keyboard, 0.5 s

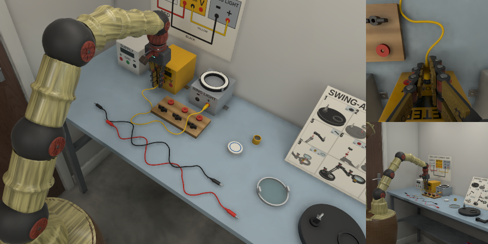R -34 784 926, 3 100 6, -83 0 56, 10. Base. Camera 843, 7 74 67, 100 -9 0

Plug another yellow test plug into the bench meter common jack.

> d7 w10 i1 l1 x10
